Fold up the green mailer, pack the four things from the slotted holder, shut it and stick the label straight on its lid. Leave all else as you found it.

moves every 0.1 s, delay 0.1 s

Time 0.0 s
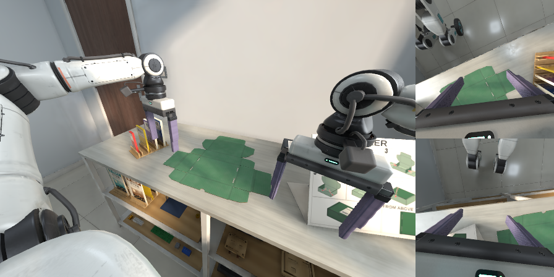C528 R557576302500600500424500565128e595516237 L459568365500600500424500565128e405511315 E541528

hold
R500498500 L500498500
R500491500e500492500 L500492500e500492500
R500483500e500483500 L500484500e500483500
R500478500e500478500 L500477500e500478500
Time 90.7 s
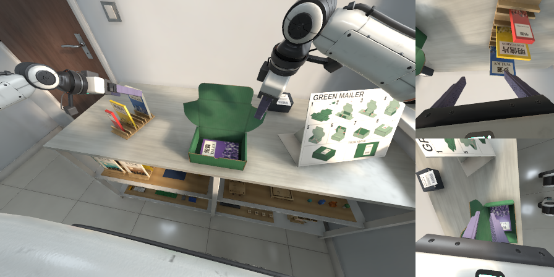C549 R546575345504596528452526416030e599532282 L414581387535559573407514533114e370542266 E511549

L475508527509508505500
L482517524505504502500
L490515515
L495507507
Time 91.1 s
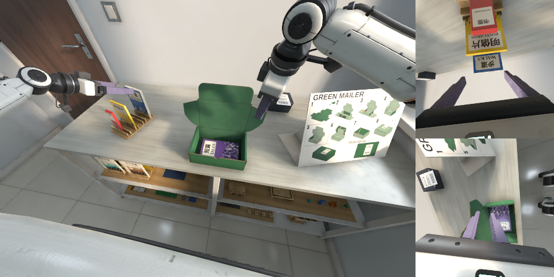C549 R546575345504596528452526417030e599532282 L403583398541550576411502546114e374549272 E511549

hold
L500500500500500501500
hold
hold
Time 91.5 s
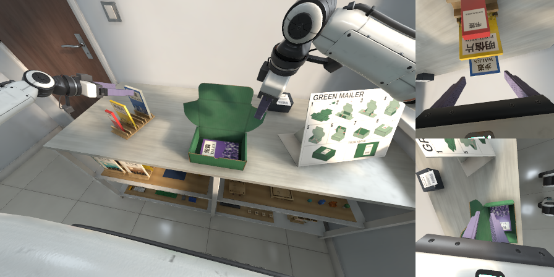C549 R546575345504596528452526417030e599532282 L402585400540550576411501546114e375550273 E511549

L506515511500500500514e508506510
L511528521e517515520
L512529522e519516521
L510523518501499501500
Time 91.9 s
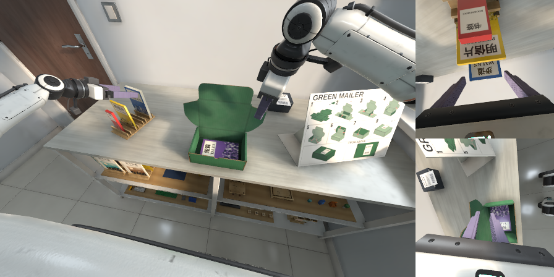C549 R546575345504596528452526417030e599532282 L404591405541550576412501547114e379553278 E511549

L507513512
L504507507
hold
L500500501
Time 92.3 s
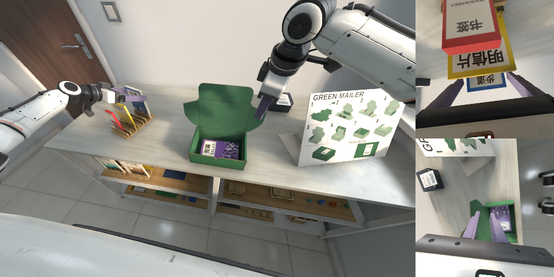C549 R546575345504596528452526417030e599532282 L407598411540550577411500546128e384558284 E511549

hold
hold
L500500500500500500460
L500500500500500500460
L500500500500500500460
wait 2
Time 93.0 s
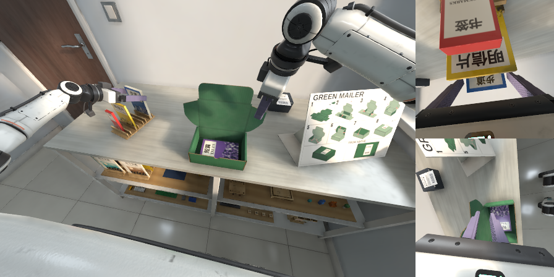C549 R546575345504596528452526416030e599532282 L407598411540550577411500546128e384558284 E511549

L500500500499500500460
L500500500500500500490
L500500500500500500490
L500497500500500500490
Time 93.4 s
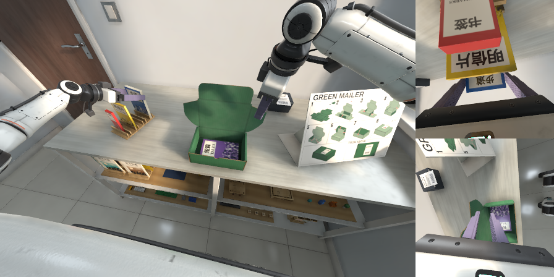C549 R546575345504596528452526416030e599532282 L407598411540550577411500546109e384557284 E511549

L500481500
L502464498
L516464490
L533473482
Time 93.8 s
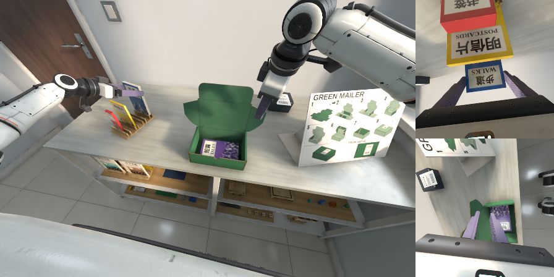C549 R546575345504596528452526416030e599532282 L408590411540550577411500546109e383554284 E511549

L545483477
L548491472500500499500
L532496467496498497500
L511499462492495495500
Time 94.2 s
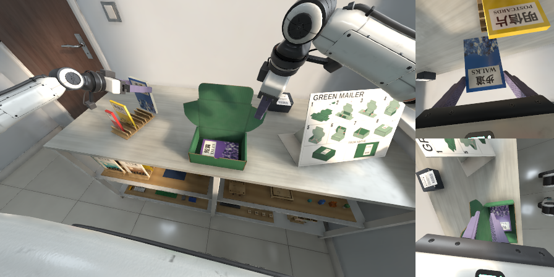C549 R546575345504596527452526416030e599532282 L425582401539550577411499545109e377549277 E511549

L498501450488490493500
L494502440485487492500
L496502449486489493500
L502503466488490494500
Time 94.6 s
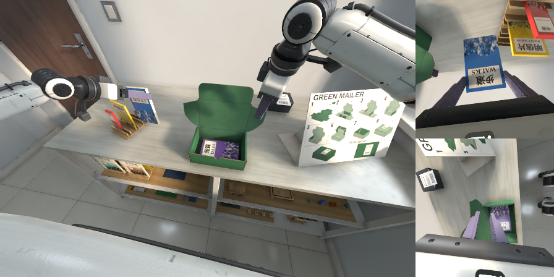C549 R546575345504596527452526416030e599532282 L427582379533559574406514531109e369540264 E511549

L518505478483486492500
L533505482477481489500
L540505483475478488500e519515542
L541505483475477488500e524512544
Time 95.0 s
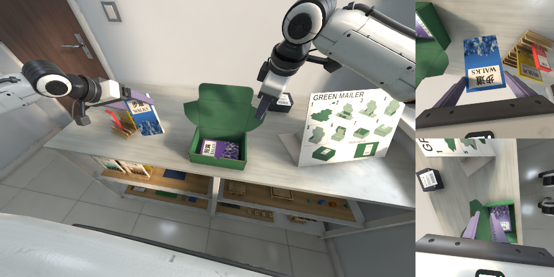C549 R546575345504596528452526416030e599532282 L434584367526574563405531503109e370541266 E511549

L541504482476477488500e528511543
L542504481476478487500e528508538
L543504481475478487500e530507535
L543503482476478488500e530505531
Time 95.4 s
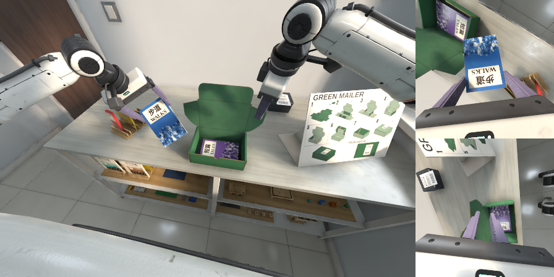C549 R546575345505596528452526416030e599532282 L453586359523589540419540458109e382546285 E511549

L539504484478481489500
L537508486481483490500
L542521486481482490500
L549535486480482489500
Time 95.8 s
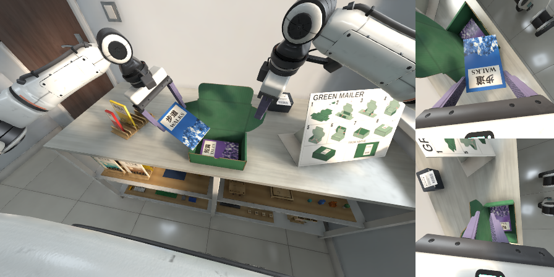C549 R546575345505596528452526417030e599532282 L471589352530594516444531424109e394548297 E511549

L553540487480482489500
L551539487481482489500
L542532489484485491500
L531523492488489493500e516514503
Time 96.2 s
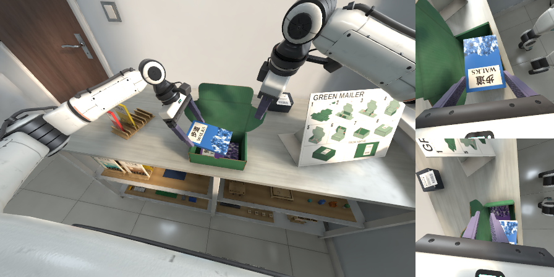C549 R546575345505596528452526417030e599532282 L493605346543590498472511405109e407559302 E511549

L519513496493493496500
L508505499497497498500
L502501499
L500500500500500499500
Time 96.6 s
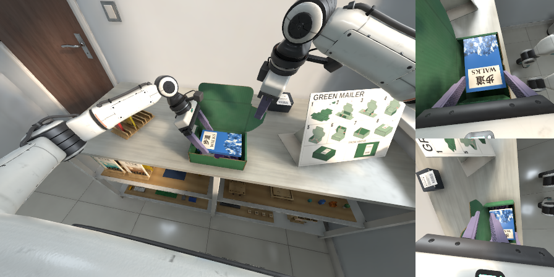C549 R546575345504596528452526416030e599532282 L502612344549587491484499401109e412564303 E511549

L500499500
L500499500
L500500501
L500502507
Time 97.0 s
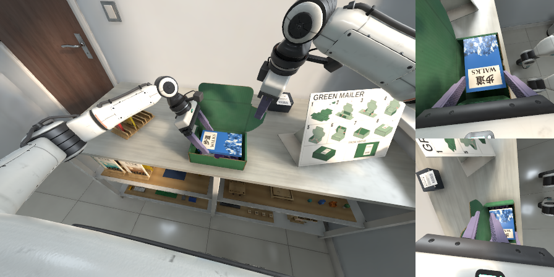C549 R546575345504596528452526416030e599532282 L503612344549587491484500401109e412564303 E511549

L501507511
L501522508
L501535503
L500531500
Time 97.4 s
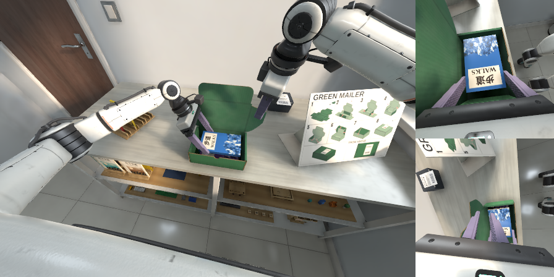C549 R546575345504596528452526417030e599532282 L503620347549587491483499401109e414565303 E511549

L499519500
L500508500
L500502500
hold
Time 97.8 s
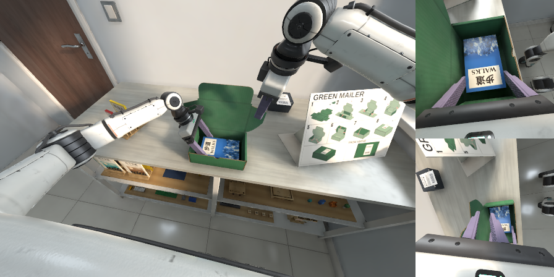C549 R546575345504596528452526416030e599532282 L503627347549587491484500401109e415569301 E511549

hold
L500500500500500500510
L500500500500500500505
hold
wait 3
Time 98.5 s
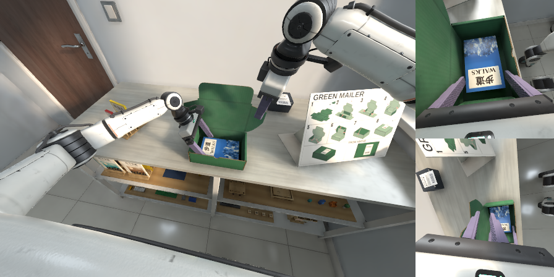C549 R546575345504596528452526416030e599532282 L503627347549587491484500401119e415569301 E511549

hold
hold
L497493501
L491480502
L487469501
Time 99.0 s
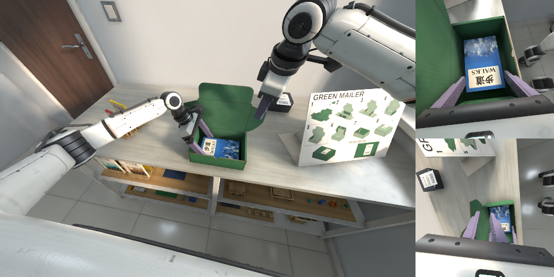C549 R546575345504596528452526416030e599532282 L502626348549587491484500401114e415569301 E511549

L487463499
L484464497501501500500
L476471494502502501500
L466478498508507504500e475483493
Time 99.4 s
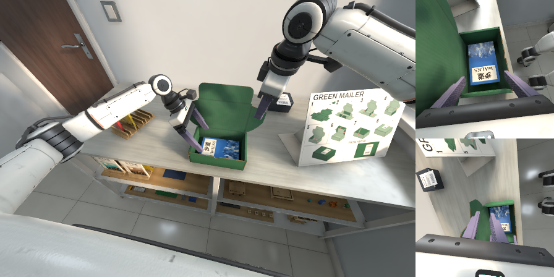C549 R546575345504596528452526416030e599532282 L496611347549587492483501401114e409563301 E511549

L457483507517515508500
L452484514523521512500
L450484517524523513500
L450483517524523513500
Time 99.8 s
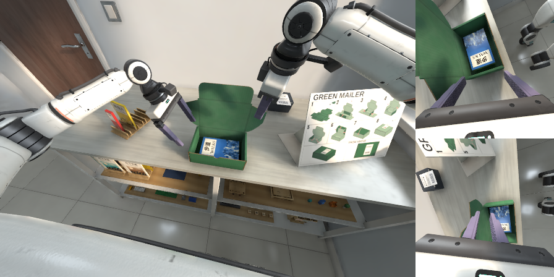C549 R546575345504596528452526416030e599532282 L478602350538592505463520410114e397556297 E511549

L451482517525522513500
L452482517525522512500
L452482517524523512500
L450483517524523513500
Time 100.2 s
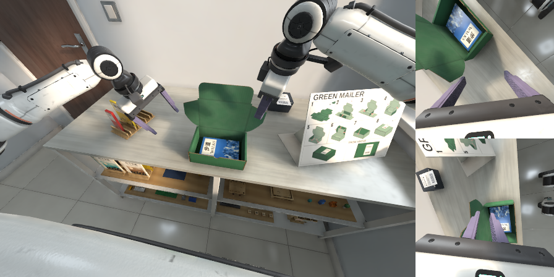C549 R546575345504596528452526416030e599532282 L456594357526592530430539441114e384549287 E511549

L448487515525522513500
L446491513525522512500
L444493512524522512500
L447494511522520511500
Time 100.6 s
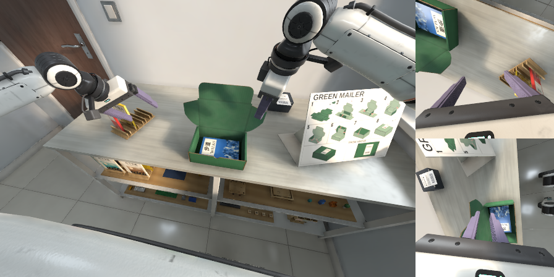C549 R546574345504596528452526416030e599532282 L432588364524580554409538485114e371542268 E511549

L455495509520518509500
L461496508518516508500
L464496507516513508500
L467496506514512508500
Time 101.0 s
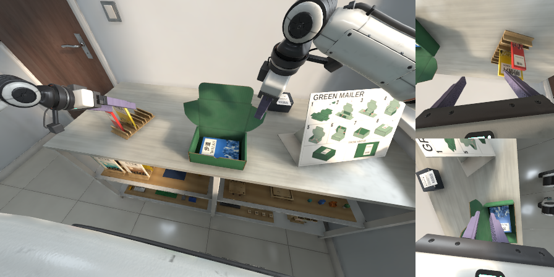C549 R546574345504596528452526416030e599532282 L412586368531565569405523522114e366531251 E511549

L470497505513511507500e498502491
L472497505512511506500e498507493
L474503510510509505500e499511502
L477514517507506504500
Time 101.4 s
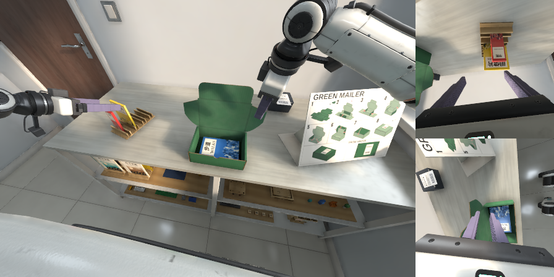C549 R546574345504596528452526416030e599532282 L398585370538554575409507541114e365531246 E511549

L484518518504503502500
L491511511
L496504504
hold
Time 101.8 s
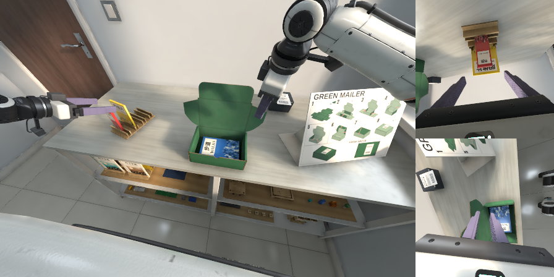C549 R546574345504596528452526416030e599532282 L390590376541550577412501547114e366535252 E511549

hold
hold
hold
L506515511500500501514
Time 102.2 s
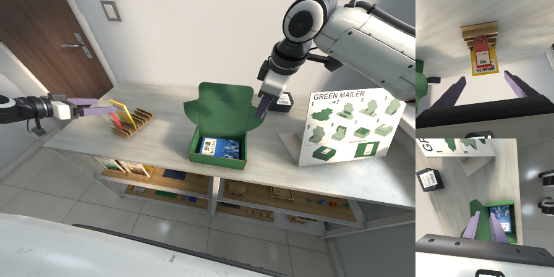C549 R546574345504596528452526416030e599532282 L390590376540550577411501546114e366535253 E511549

L511529521
L512530522
L509523518
L506513512
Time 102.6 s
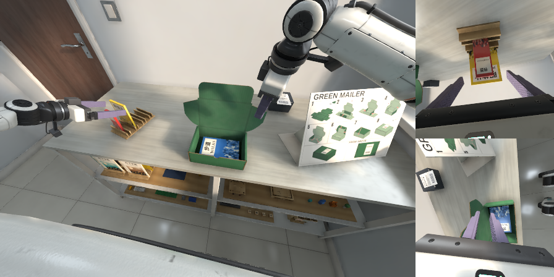C549 R546574345504596528452526416030e599532282 L393600383540550576412500547128e368539261 E511549

L504506507
hold
L500500501
hold
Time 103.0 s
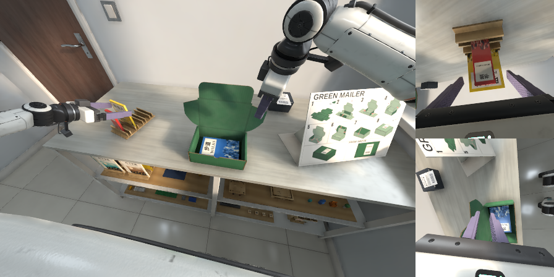C549 R546574345504596528452526416030e599532282 L395604387540550577411500546128e370542266 E511549

hold
L501500500500500500460
L500500500500500500460
L500500500500500500460
hold
L500500500500500500460
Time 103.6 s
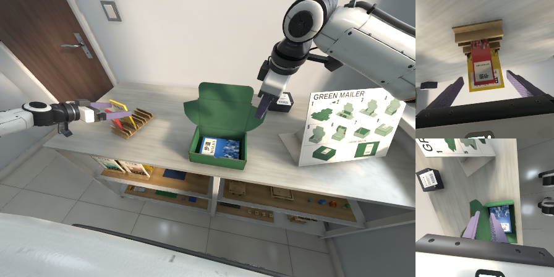C549 R546574345504596528452526416030e599532282 L395603387540550577411500546120e370542266 E511549

L500500500500500500460
L500500500500500500490
L500500500500500500490
L500500500500500500490
hold
L500497500
L500481500
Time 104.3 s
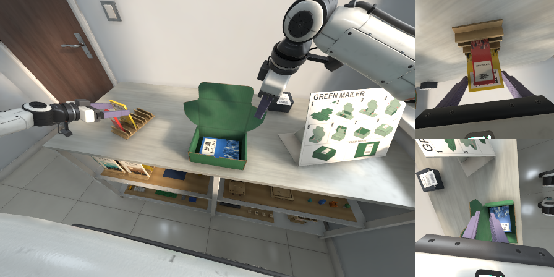C549 R546574345504596528452526416030e599532282 L395603387540550577411500546099e370542266 E511549

L503465498
L520465489
L538474480
L544485477
